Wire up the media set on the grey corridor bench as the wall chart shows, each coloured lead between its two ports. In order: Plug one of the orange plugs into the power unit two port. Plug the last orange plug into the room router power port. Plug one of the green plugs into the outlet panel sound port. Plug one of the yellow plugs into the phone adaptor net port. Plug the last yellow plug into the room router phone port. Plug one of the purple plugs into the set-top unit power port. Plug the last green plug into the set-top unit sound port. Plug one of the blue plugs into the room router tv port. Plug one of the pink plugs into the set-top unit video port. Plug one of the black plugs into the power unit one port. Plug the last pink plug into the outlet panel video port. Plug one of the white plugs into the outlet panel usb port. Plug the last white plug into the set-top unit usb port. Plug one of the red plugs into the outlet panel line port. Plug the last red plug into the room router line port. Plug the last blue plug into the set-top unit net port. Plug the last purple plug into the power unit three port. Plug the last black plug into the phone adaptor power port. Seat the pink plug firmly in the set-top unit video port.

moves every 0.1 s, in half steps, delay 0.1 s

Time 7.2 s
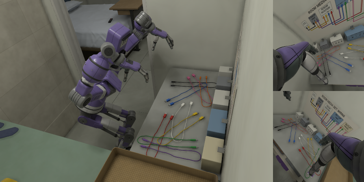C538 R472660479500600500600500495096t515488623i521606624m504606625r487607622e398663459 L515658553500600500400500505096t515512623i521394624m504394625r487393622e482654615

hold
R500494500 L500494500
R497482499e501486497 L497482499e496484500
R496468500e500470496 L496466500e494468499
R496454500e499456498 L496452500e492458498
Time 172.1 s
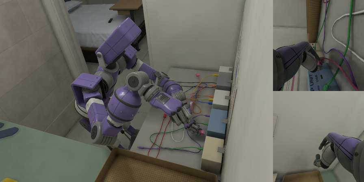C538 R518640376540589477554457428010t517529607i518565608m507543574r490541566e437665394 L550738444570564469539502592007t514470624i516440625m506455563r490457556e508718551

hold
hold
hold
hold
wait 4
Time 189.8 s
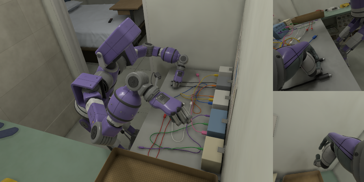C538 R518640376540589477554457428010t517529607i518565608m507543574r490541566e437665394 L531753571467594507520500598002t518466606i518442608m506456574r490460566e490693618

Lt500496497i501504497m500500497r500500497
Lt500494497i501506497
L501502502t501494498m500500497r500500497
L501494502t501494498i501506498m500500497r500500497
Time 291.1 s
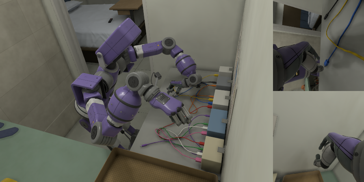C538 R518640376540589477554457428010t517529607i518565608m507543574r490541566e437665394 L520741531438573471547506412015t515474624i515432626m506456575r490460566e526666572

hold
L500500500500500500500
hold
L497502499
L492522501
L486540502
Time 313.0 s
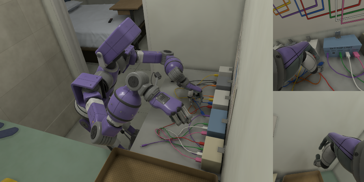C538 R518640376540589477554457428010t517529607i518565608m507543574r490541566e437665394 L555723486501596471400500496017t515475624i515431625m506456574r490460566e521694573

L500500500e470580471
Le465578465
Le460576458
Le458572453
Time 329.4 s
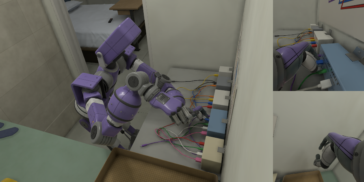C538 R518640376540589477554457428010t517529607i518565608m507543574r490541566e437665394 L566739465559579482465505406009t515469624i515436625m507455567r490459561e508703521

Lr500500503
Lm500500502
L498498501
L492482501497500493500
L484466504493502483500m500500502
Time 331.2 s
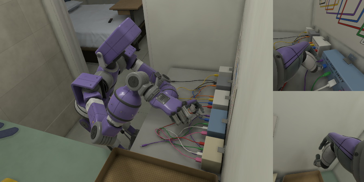C538 R518640376540589477554457428010t517529607i518565608m507543574r490541566e437665394 L559728468562572468451504413017t515475625i514430627m506456574r490460566e509711533

Lt500536498i500467498
Lt500528496i501476496
hold
hold
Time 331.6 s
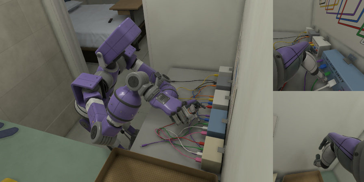C538 R518640376540589477554457428010t517529607i518565608m507543574r490541566e437665394 L559728468562572468451504413070t515511623i515395624m506456574r490460566e509711533

hold
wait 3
L483496501503516503500t500494502i500502501
L465492500504530505500t500488501i500507501
L459494500504538505500t500485500i500512501
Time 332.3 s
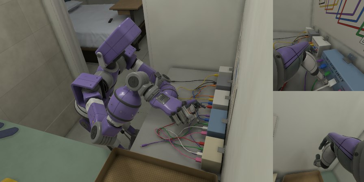C538 R518640376540589477554457428010t517529607i518565608m507543574r490541566e437665394 L556727468559573465445505417069t515510624i515396624m506456574r490460566e510712536

L459496496503540503500t501488499i500513499
L460498493503540503500t501491494i500512492
L459498491503538503500t500490489i500513485e510500539
L459498491504538505500t500489484i501511484e510496535
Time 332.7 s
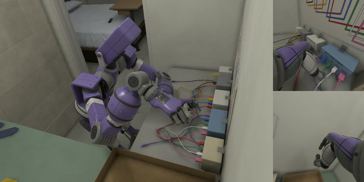C538 R518640376540589477554457428010t517529607i518565608m507543574r490541566e437665394 L548726467547575454426505433046t516495623i515412623m506456574r490460566e510714543

L461496490505538507500t500490487i501510489e509494531
L460498489507538506500t501489492i501510496e506496530
L462500488507538506500t501490497i501510499e507494525
L462500488509540505500t502489499i501505500e508492525
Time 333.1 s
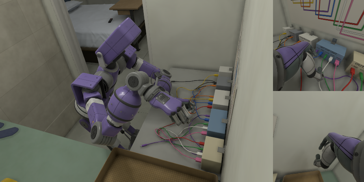C538 R518640376540589477554457428010t517529607i518565608m507543574r490541566e437665394 L538726464529579445409504459023t516480607i517428608m506456574r490460566e512712551

L463498490508538503500i501505500e509490522
L462498488508538503500t500501500i500502499
L461498486508538503500t499499499i501509497m500500498r500499498
L461498486510538502500t500502500i500502500m500501500r500500501
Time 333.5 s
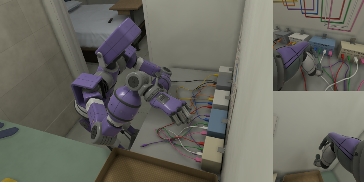C538 R518640376540589477554457428010t517529607i518565608m507543574r490541566e437665394 L530726461511583445401504486013t517473606i517434607m506456574r490460566e514711555

L461500486510538502500t500498500m500500501r500500501
L460500487509538501500t501496499i501503500m500500501r500500501
L461500486509538501500t501488496i502511496m500500497r500500497e510482509
L461500484508540499500t500499500i500501500m500500501r500499500e512480503
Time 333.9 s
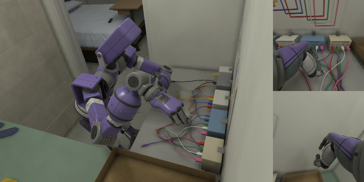C538 R518640376540589477554457428010t517529607i518565608m507543574r490541566e437665394 L521726458497586449401503512009t517471606i518438607m506456574r490460566e516708556

L461500484508540499500i499495502m500500501r500500501e512482502
L460502487508538499500
L461500486508538499500i499496501
L461502484508538499500
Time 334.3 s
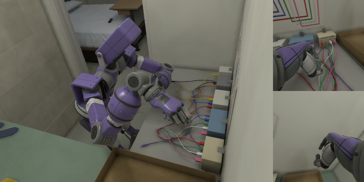C538 R518640376540589477554457428010t517529607i518565608m507543574r490541566e437665394 L512726456484589458408503540009t517470606i518436608m506456574r490460566e517705556

L461502484506538498500
L459502485504540498500
L459504485504540498500
L458504483504538498500e506484489
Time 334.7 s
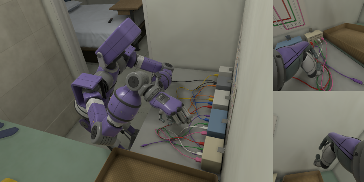C538 R518640376540589477554457428010t517529607i518565608m507543574r490541566e437665394 L505727453476591466421502561010t517471606i518435608m506456574r490460566e518704555

L459506485504538498500
L459506485503538497500
L461508484503538497500
L461508484503538497500
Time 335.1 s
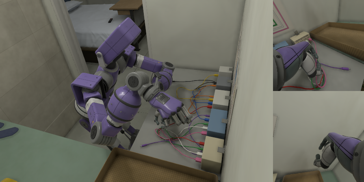C538 R518640376540589477554457428010t517529607i518565608m507543574r490541566e437665394 L495728450470593477443502582010t517471606i518435608m506456574r490460566e519701551

L459512485503540497500
L459514485503540497500
L459520485503536497500
L452538484501524497500
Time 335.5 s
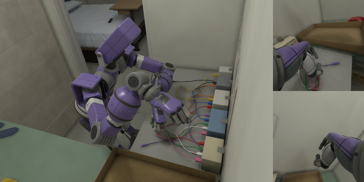C538 R518640376540589477554457428010t517529607i518565608m507543574r490541566e437665394 L486731447467594489469501595010t517471606i518435608m506456574r490460566e519699545

L445556482500512500500e481528471
L450564484
L462560488500502500500
L480536493
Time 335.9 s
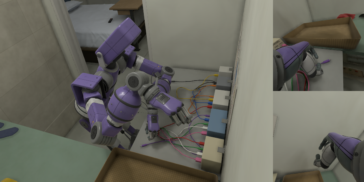C538 R518640376540589477554457428010t517529607i518565608m507543574r490541566e437665394 L476742444467594492477500597010t517471606i518435608m506456574r490460566e515706541

L493514499
hold
hold
hold
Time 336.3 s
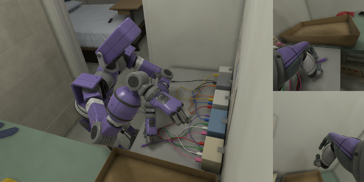C538 R518640376540589477554457428010t517529607i518565608m507543574r490541566e437665394 L474745443467594492477500597010t517471606i518435608m506456574r490460566e514707540

L493510488
L485522476500498500500
L485532474
L488534481
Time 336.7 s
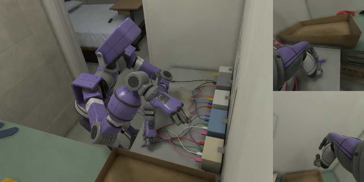C538 R518640376540589477554457428010t517529607i518565608m507543574r490541566e437665394 L472749439467594492477500597010t517471606i518435608m506456574r490460566e512710537

L494528492
L498520496
L499512498
hold
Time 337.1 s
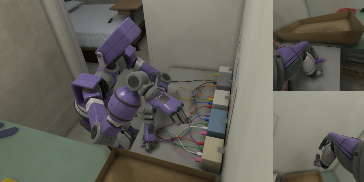C538 R518640376540589477554457428010t517529607i518565608m507543574r490541566e437665394 L471753438467594492477500597010t517471606i518435607m506456574r490460566e510712536

Lt500500501
Lt500498501i500502500
Lt500496501i500505500
hold
Lt500496500i501505500
Li501505500
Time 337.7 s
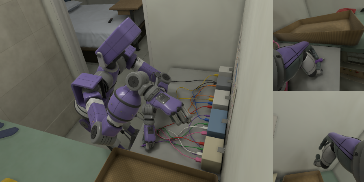C538 R518640376540589477554457428010t517529607i518565608m507543574r490541566e437665394 L471753438467594492477500597005t518468606i518439608m506456574r490460566e510712536

Li501505500
Lt500502500i499500500
Lt500500499i500502498m500500499r500500499
Lt500496498i500504497m500500497r500500497
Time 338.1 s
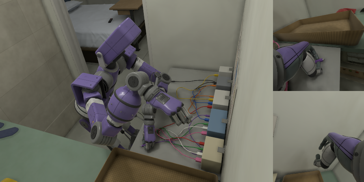C538 R518640376540589477554457428010t517529607i518565608m507543574r490541566e437665394 L471753438467594492477501597002t518467606i518442608m506456574r490460566e510712536

Lt500494497i501506497
L503500501m500500497r500500497
L503492501t500493498i501506498m500500497r500500497
L502482499t500496499i500504499m500500497
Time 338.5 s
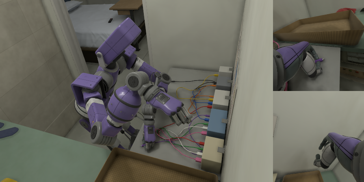C538 R518640376540589477554457428010t517529607i518565608m507543574r490541566e437665394 L471754438467594492477500597000t518465605i519443607m506456571r490460563e510712536

L500468500t500498500i500502500m500500497r500500497
L497454499m500500497r500500497e514476492
L500448500m500500497
L500450500r500499498
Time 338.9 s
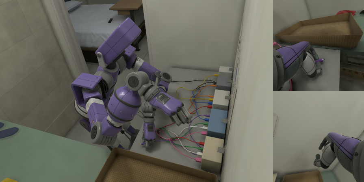C538 R518640376540589477554457428010t517529607i518565608m507543574r490541566e437665394 L471746438467594492476501597001t517465606i518443608m506456567r490460559e512708535

L500468500
Lt501496498i501504498m500499499r500498499
hold
L500500500
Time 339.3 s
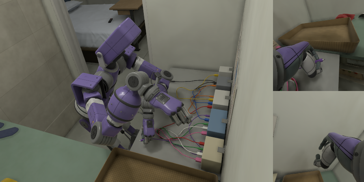C538 R518640376540589477554457428010t517529607i518565608m507543574r490541566e437665394 L471741438467594492477500597001t518465606i519443608m506456565r490458557e513706534

hold
hold
L523484499497490499500
L546466496495480498500
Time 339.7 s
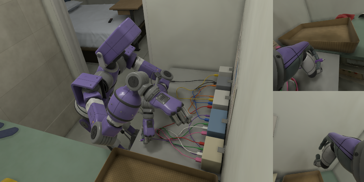C538 R518640376540589477554457428010t517529607i518565608m507543574r490541566e437665394 L472740438468594490474501597001t518465606i519443608m506455565r490458557e513706535

L564452497495472498500
L570448496495468498500
L577446498492466497500e517476514
L576448500492466497500
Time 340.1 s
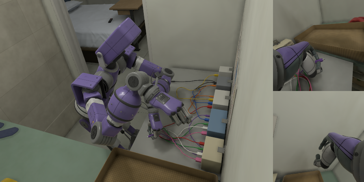C538 R518640376540589477554457428010t517529607i518565608m507543574r490541566e437665394 L487729437472594480454506589001t518465606i519443608m506455565r490458557e516702538

L580448503494466496500
L579450506496468495500t500496499i500504498
L582452509495466493500t500497499
L582454513493466494500
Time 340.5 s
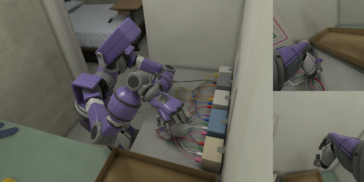C538 R518640376540589477554457428010t517529607i518565608m507543574r490541566e437665394 L504719438481594470434511575001t518465606i518443608m506455565r490458557e519698540

L581456517493466494500e513476516
L581458522495466493500
L580464533497466493500
L575468544497466493500
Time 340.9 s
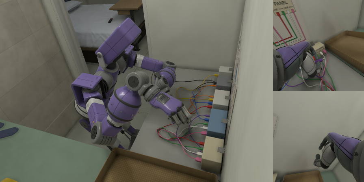C538 R518640376540589477554457428010t517529607i518565608m507543574r490541566e437665394 L521710442493593463419517556001t518465606i518443608m506455565r490458557e522694544

L571474559497464493500
L562482565497466493500t501496498e506492545
L559488573497466493500t501497499e505494552
L554492577499466492500e503498553
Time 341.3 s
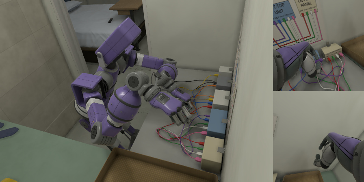C538 R518640376540589477554457428010t517529607i518565608m507543574r490541566e437665394 L535706455508592461409522534001t518465606i518443608m506455565r490458557e523692554

L548498582499466492500e500502552
L544498583499466492500t500496498i501505498e499502553
L541502585499466492500t500495498m500500499e495502550
L539504586501466491500t500494497i501506497r500500499e493502549
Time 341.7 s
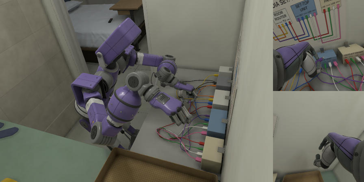C538 R518640376540589477554457428010t517529607i518565608m507543574r490541566e437665394 L545705473522590463405528511001t518466606i519444608m506455565r490458557e523693565

L538506584501466493500i501505497m500500498e492502547
L537508586501464493500i501506497e492502547
L537510586501466493500t500493497r500499499e489504546
L536510585503466492500t500494497e488502544
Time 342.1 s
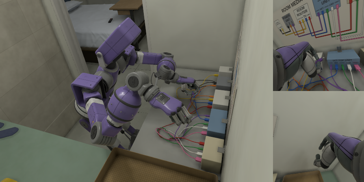C538 R518640376540589477554457428010t517529607i518565608m507543574r490541566e437665394 L553707491535589470406533488001t518465606i519444608m506455563r490457556e520693575

L536512585503466492500t500495498i501505497e488500538
L534516585503466492500t500496498e487500540
L534520585503466492500i501504498m500500501r500501501e486502539
L533518584503466492500e486502534
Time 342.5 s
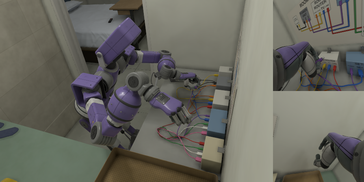C538 R518640376540589477554457428010t517529607i518565608m507543574r490541566e437665394 L561710509546587481414538467001t518466606i519444608m506455563r490457556e518693584

L534520585504464494500m500500502r500501502e485502532
L533524584504466494500e486502528
L533526584506466493500e486504528
L531530583506466493500e486506523
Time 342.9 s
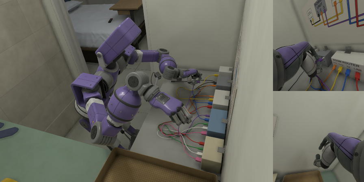C538 R518640376540589477554457428010t517529607i518565608m507543574r490541566e437665394 L567714525552585494425543450001t518465606i519444608m506455565r490458558e515694589

L533532582506466493500e486504519
L534534579506466493500e488506514
L536540574507466495500e493510503
L539548562507466495500e500518489
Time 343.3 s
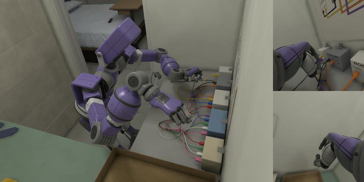C538 R518640376540589477554457428010t517529607i518565608m507543574r490541566e437665394 L575721545555582513443549433001t518465606i519444608m506455565r490458558e512695593

L540556518507466495500
L538560473507466495500e510566402
L538562451507468497500e506570382
L533562455506474498500t500495498i501505497r500500499
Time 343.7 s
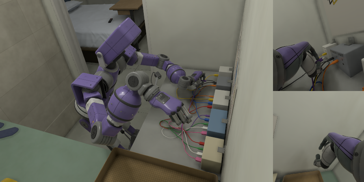C538 R518640376540589477554457428010t517529607i518565608m507543574r490541566e437665394 L583734544552580530462553424001t518465606i519444608m506455565r490458558e514706577

L532550469504484498500m500500499
L527534482t500494497i501506496
L516520491t500493497i501507496m500500498r500499499
L505508496499502498500t500492497i501508496
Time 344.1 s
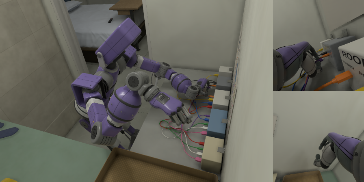C538 R518640376540589477554457428010t517529607i518565608m507543574r490541566e437665394 L589741540550579535468555423001t518465606i519444608m506455564r490458557e514709566

Lt500495498i501505497
Lt500497499i501504498
Lm500500501r500501501
Lm500500502
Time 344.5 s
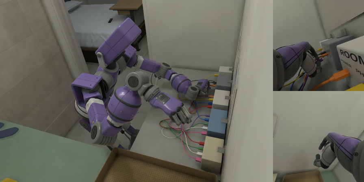C538 R518640376540589477554457428010t517529607i518565608m507543574r490541566e437665394 L589742540551579534468555423001t518465606i519444608m506455563r490457556e514709566

hold
L509502496499498503500
L518504492500498504500
L522502491500498504500
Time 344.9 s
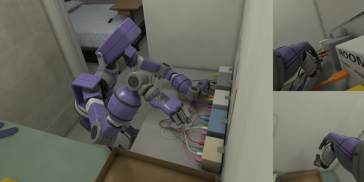C538 R518640376540589477554457428010t517529607i518565608m507543574r490541566e437665394 L590742539550579535468554422001t518465606i519444608m506455565r490458557e514709565

L518502492500498504500
L510502498
L504502498
hold
